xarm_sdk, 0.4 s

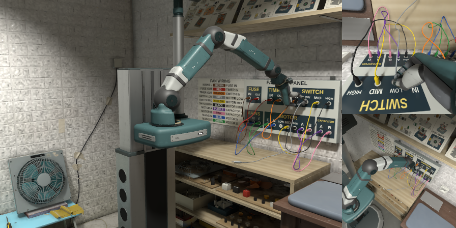R 313 673 300, 55 80 -24, -39 -1 -92, 0, tips 16 35 124, 16 55 126, 7 43 68. Base. Camera 1052 -821 457, -76 64 -14, 65 76 -1
arm.set_servo_cartesian([313.4, 672.9, 300.3, -104.7, 17.8, -39.5])
arm.set_gripper_position(0)
arm.move_thumb(15.7, 35.3, 124.1)
arm.move_index(16.2, 55.4, 125.6)
arm.move_middle(6.6, 43.5, 67.9)
base.move(0.0, 0.0, 0.0)

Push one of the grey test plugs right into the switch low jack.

arm.set_servo_cartesian([312.5, 688.5, 303.5, -104.3, 17.8, -38.8])
arm.set_gripper_position(4)
arm.move_thumb(19.2, 65.4, 110.4)
arm.move_index(22.5, 24.8, 109.4)
arm.move_middle(6.6, 43.5, 64.5)
